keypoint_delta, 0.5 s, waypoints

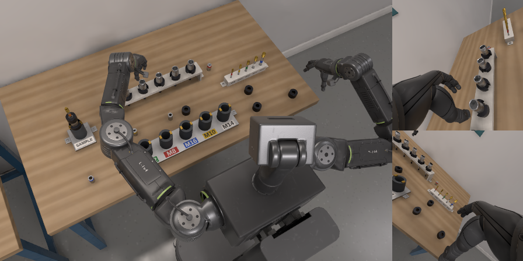R 488 1015 743, 0 100 0, -48 0 88, 81, tips 13 -11 103, 20 89 104, 5 90 105, -8 34 56, -18 32 51. L -164 1090 802, 0 100 0, -26 0 -97, 44, tips 12 -11 105, 20 -68 105, 5 -68 105, -8 -34 56, -18 -33 50. Base. Camera 1284, 4 89 45, 100 -5 0

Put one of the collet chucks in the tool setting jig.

R500500500500500500500499500t500500500i500500500m500500500r500500500l500500500 L500514500498500496503501504t500501500i500500500m500500500r500500500l500501499 B500500500
